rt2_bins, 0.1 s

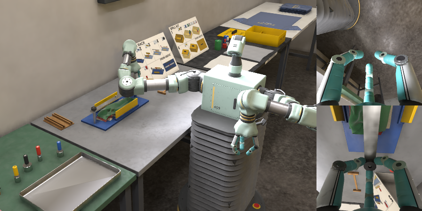R 65 -614 931, -11 5 -99, -47 -88 0, 24, tips 0 -18 146, 18 11 145, -18 11 146. L 405 221 971, 0 0 -100, 0 100 0, 31, tips 0 23 147, 20 -12 147, -21 -12 146. Base. Camera 1580 598 1822, -73 -50 -48, -57 82 0

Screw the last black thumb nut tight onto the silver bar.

0 127 128 129 128 128 128 213 128 126 128 130 128 129 126 130 129 128 128 128 128 128 128 198 128 128 128 128 128 128 128 128 128 128 128 128
